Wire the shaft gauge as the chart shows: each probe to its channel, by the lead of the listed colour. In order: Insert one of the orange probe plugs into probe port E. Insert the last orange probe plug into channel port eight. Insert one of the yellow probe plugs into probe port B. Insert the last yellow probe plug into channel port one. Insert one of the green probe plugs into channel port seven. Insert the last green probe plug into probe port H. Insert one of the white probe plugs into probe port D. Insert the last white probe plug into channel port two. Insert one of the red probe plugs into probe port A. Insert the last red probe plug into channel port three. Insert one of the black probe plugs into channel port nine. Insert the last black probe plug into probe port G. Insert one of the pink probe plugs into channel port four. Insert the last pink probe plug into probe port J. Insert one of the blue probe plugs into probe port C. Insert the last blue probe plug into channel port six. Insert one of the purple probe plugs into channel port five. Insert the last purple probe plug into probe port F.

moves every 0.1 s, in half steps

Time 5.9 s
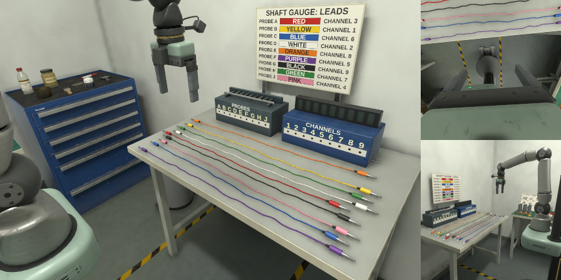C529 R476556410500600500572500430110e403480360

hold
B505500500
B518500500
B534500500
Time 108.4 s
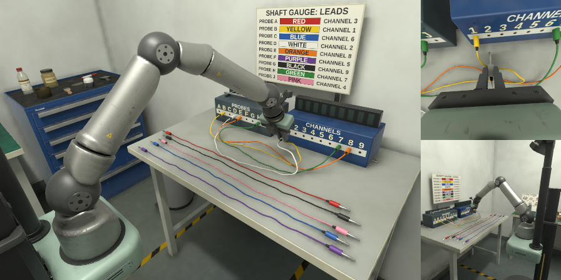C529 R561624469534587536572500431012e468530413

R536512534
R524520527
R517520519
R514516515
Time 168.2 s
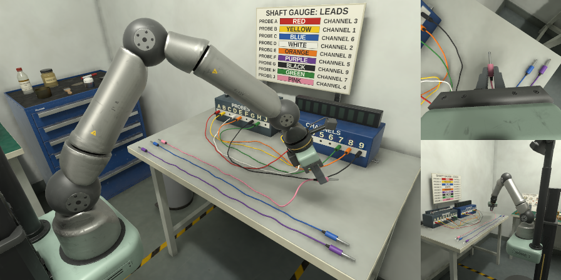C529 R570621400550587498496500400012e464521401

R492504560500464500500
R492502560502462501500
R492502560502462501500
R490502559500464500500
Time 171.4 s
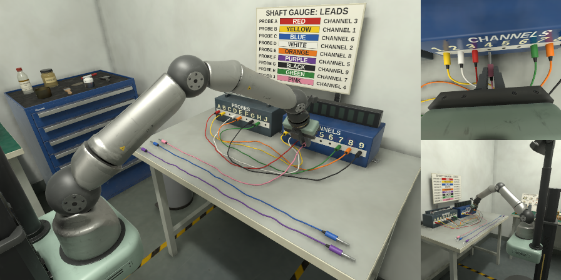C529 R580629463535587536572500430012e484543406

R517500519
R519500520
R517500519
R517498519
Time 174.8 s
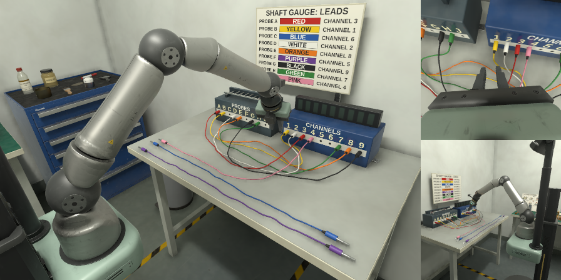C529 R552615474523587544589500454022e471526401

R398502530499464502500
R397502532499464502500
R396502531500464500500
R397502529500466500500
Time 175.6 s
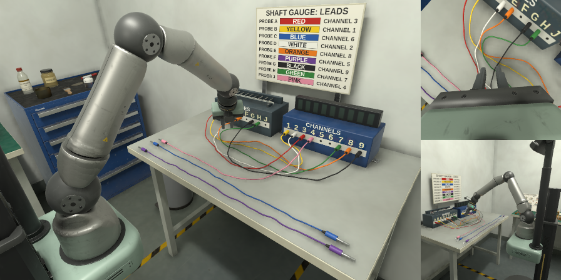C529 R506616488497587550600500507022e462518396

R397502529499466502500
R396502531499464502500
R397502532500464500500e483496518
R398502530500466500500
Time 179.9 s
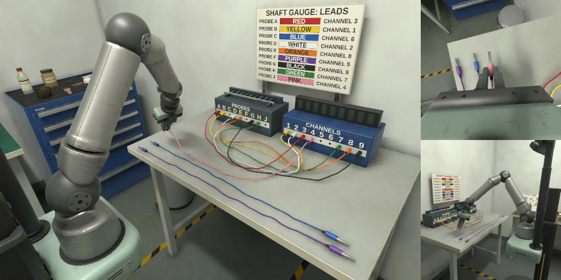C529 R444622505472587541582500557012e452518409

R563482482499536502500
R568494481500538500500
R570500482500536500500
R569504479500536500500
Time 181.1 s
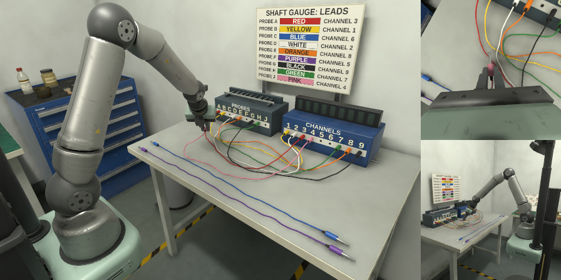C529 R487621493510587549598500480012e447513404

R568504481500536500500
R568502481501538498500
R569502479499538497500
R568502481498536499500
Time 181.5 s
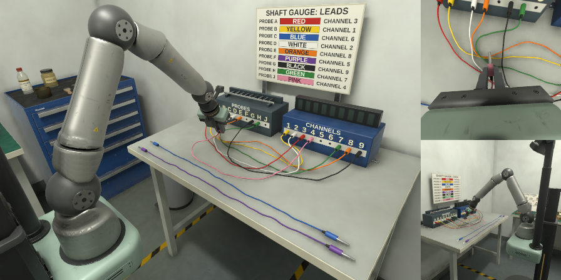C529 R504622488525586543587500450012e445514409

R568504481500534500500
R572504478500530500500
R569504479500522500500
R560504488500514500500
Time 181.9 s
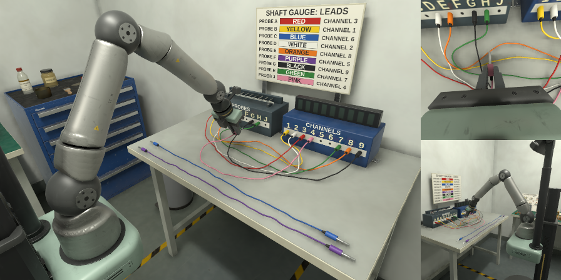C529 R520623484534587537574500432012e446517414

R542504494
R527502501
R514502503
hold
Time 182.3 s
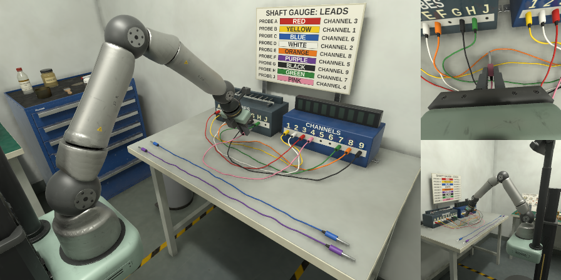C529 R527624484535587536572500430012e450520415

hold
hold
R500500500
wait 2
R508500507
R516500516
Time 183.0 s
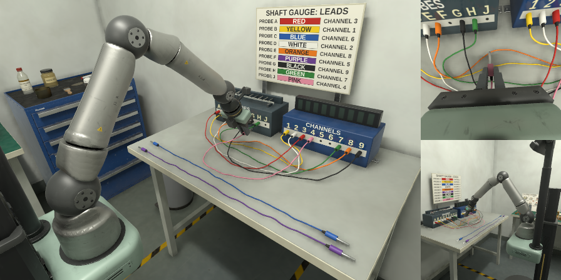C529 R527623484535587536572500430012e450520416

R527502529
R536502538
R542502544
R543504542e520538539
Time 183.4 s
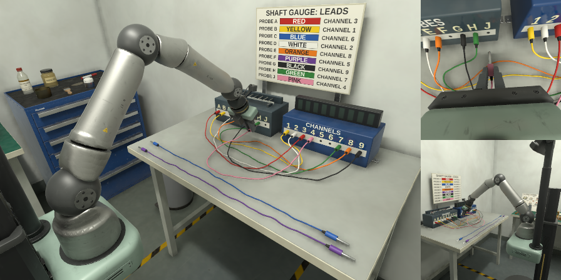C529 R535624492534587536572500430012e455526421

R535514536e517536535
R524520527e519532524
R518520517e517524514
R515516513
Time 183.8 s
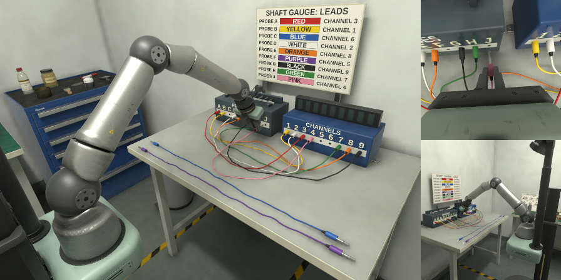C529 R540627498534587536572500431012e459533427

R515508513500502500500
R516502516
R517500519
R519500520
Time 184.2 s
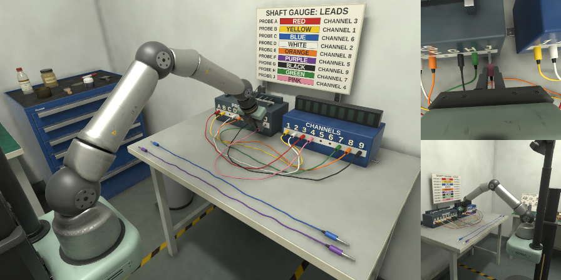C529 R543629501534587535571500430012e461537430

R520504521
R516502516
R516502516
R518502517
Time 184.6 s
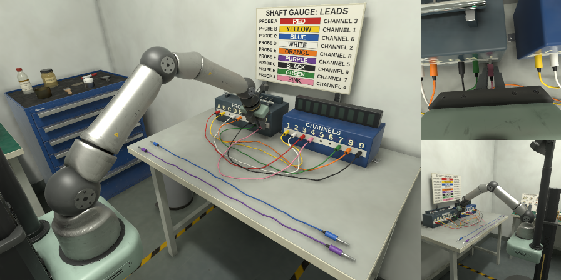C529 R547629504534588535571500430012e463541432

R519502520
R518502517
R516502516
R515502513
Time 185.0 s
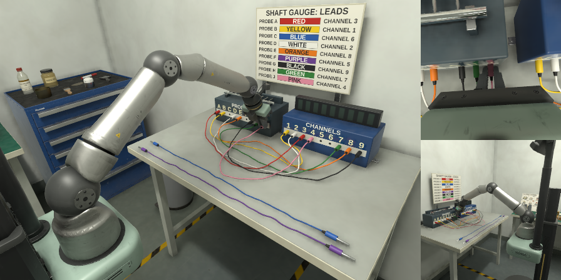C529 R548629506533588534571500430012e464544433

R510502510
R506502506
R503502502
R499502497
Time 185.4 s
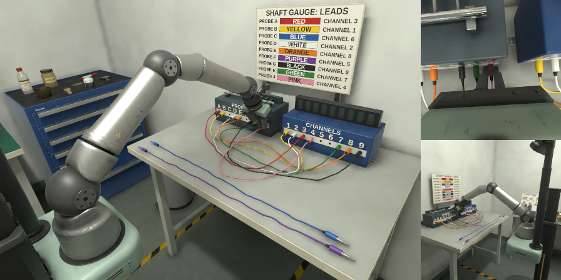C529 R548629506534587535571500430012e464543433

hold
hold
R499500497500500500510
hold
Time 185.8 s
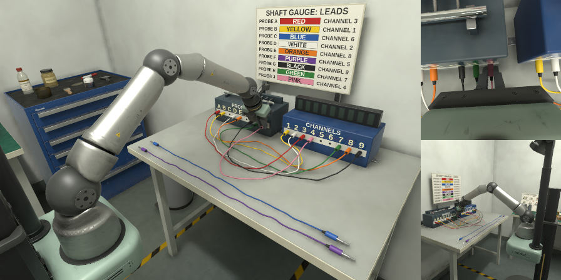C529 R548629506534587535572500430012e464542432

hold
R499500502
R499500502
R497492498
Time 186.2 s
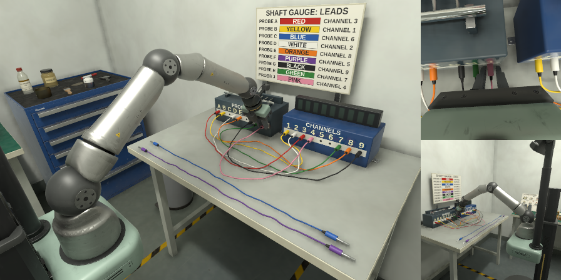C529 R548629506534587535571500430022e464542432

R492480493
R486462488500498500500
R476448482500496500500
R451448481500488500500
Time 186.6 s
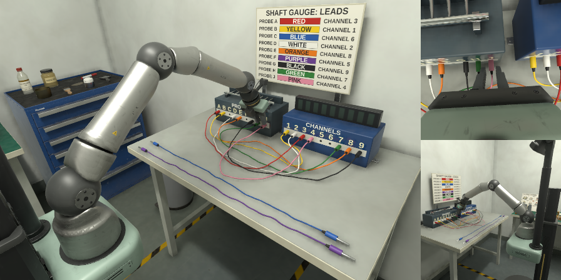C529 R546623504534587536572500431022e460536429

R424458487500478500500
R414476493500470500500
R413494499500466500500
R414502502500466500500
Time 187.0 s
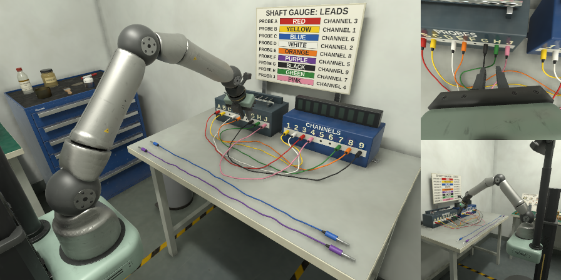C529 R530615502527587542584500445022e454525420

R414502502500464500500
R414502502499464502500
R415502500499464502500
R415502500500464500500
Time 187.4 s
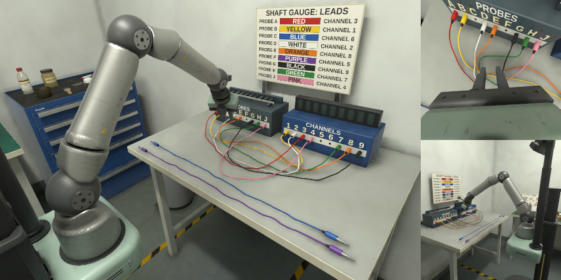C529 R508616502514587548596500473022e452519412

R415502500500464500500
R414504502499464502500
R414502502499464502500
R414502502500464500500
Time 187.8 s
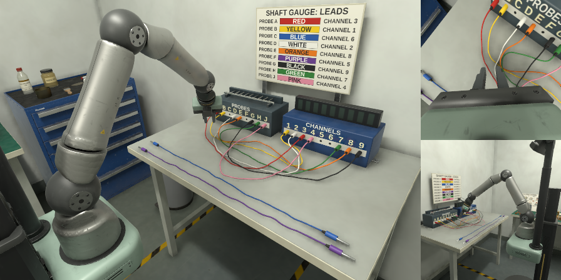C529 R489616502500587550600500500022e451516407

R414502502500464500500
R414502502499464502500
R414504502501464503500
R415502500502464501500
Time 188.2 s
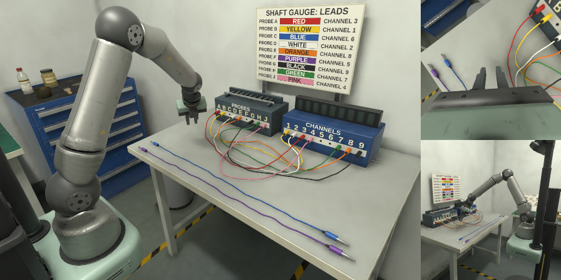C529 R472617503488587548597500524022e450515405

R415502500500464500500
R412502501499464502500
R414502502499464502500
R412502501500466500500
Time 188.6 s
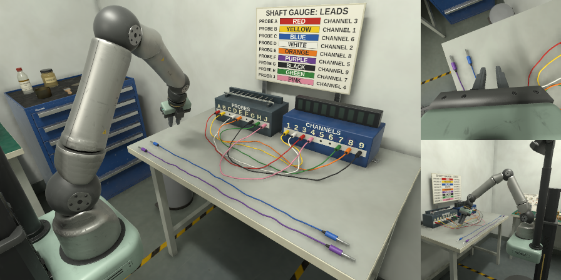C529 R453617503475587543587500550022e449515406

R409506502500466500500
R418520500500472500500e491506520
R431534500500480500500
R455540502500490500500
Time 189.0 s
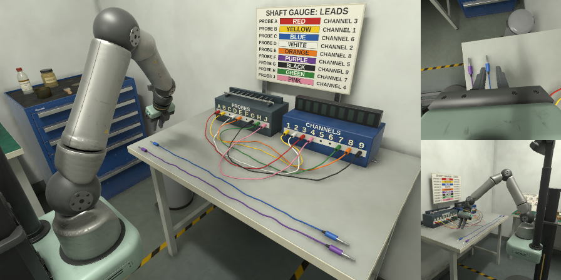C529 R433621503466587536572500569022e447516410

R479542500
R494534499
R500522500
R500510500
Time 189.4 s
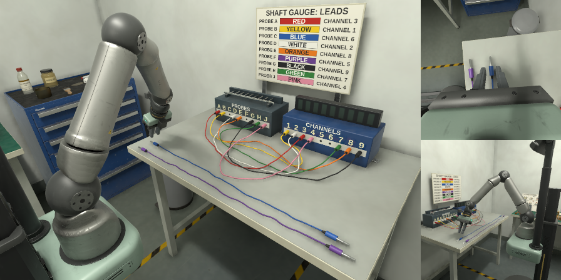C529 R430629503465587536571500570022e449519414

hold
hold
hold
hold
R500508500500498500500
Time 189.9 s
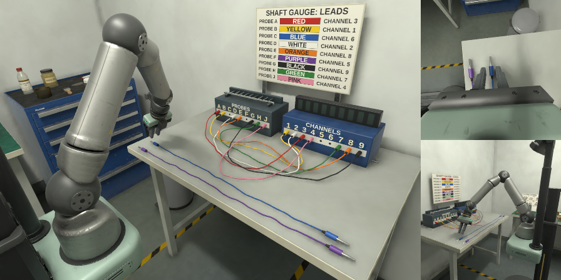C529 R430629503465587536571500570022e449519414

R500516500
R500526500
R500534500
R500538500
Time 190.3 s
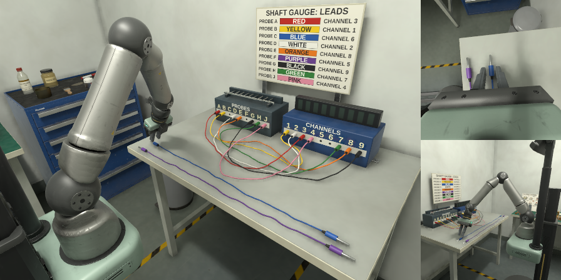C529 R430634503465587535571500571022e452522416

R500534500
R500524500
R500516500
hold
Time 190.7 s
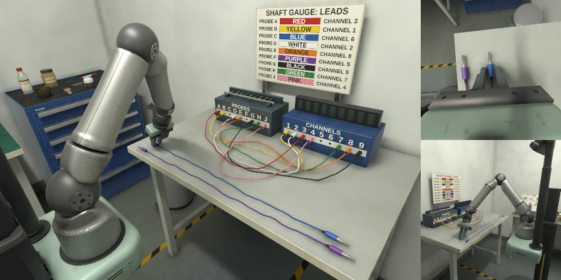C529 R430640503465587535571500571022e455525419

R500502500
R500500500500500500478
hold
hold
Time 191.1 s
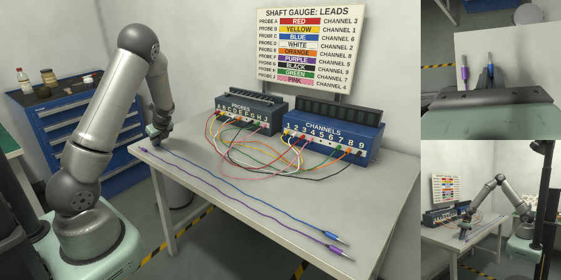C529 R430640503465587535571500571012e455525419

hold
R500498500
R500490500
R500478500
R500460500500506500500
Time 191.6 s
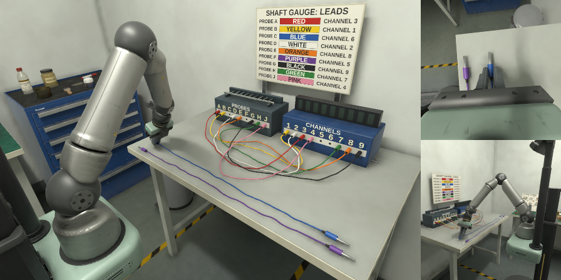C529 R430637503465587535571500570012e454523418

R502444501500512500500
R508440502500522500500
R516446504500530500500
R526458508500534500500
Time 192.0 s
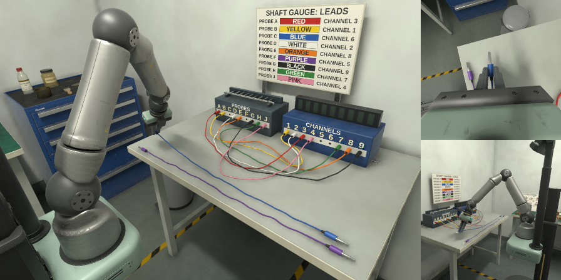C529 R432626504471587541581500559012e446516411

R534466510500536500500
R540476511500536500500
R544486511500534500500
R546494512500534500500
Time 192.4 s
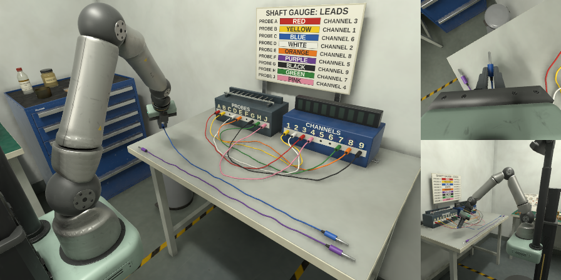C529 R442620506484587547595500532012e440513409

R548498513500536500500
R548502513500536500500
R549504511501536498500
R547504510501536498500
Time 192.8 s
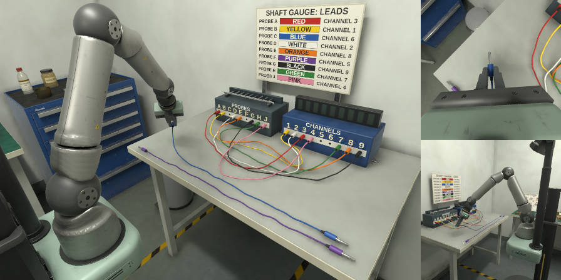C529 R452621509498587550600500504012e436513411

R547502510500536500500
R549504511500536500500
R548504513500534500500
R546504512500534500500
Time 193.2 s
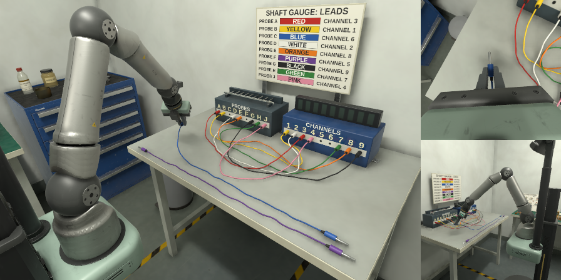C529 R463621512511587549597501478012e431514416

R549504511498536499500
R549504511499536497500
R548502513501536498500
R546502512500536500500
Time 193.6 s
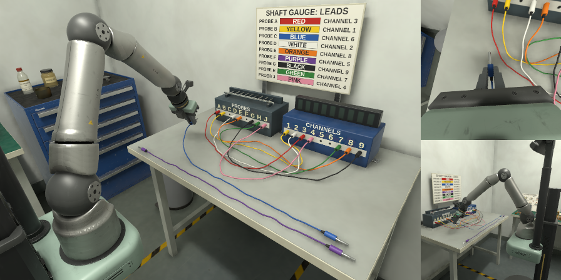C529 R473622514524587544588500452012e425517424

R547504510500534500500
R549502511501532498500
R549502511501528498500
R545504514500520500500
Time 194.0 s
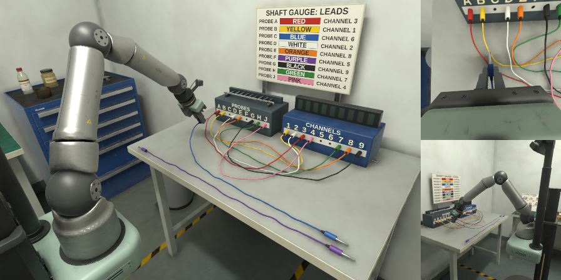C529 R484623517533587537574500433012e420522432

R543506513500512500500
R534504512500506500500
R519502511e503514515
Re497508510
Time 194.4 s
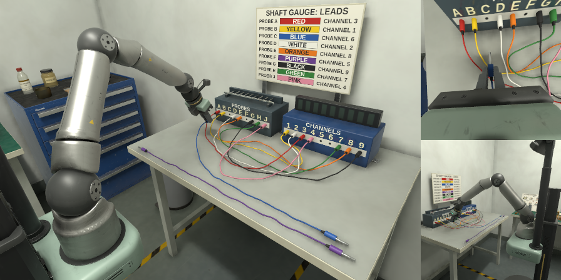C529 R490623519535587536572500430012e422526436

hold
hold
R500500500
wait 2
R508500507
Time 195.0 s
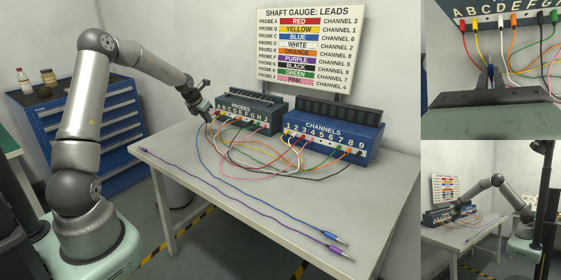C529 R490624519535587536572500430012e422527437

R516500516
R527502529
R537502539
R543502545
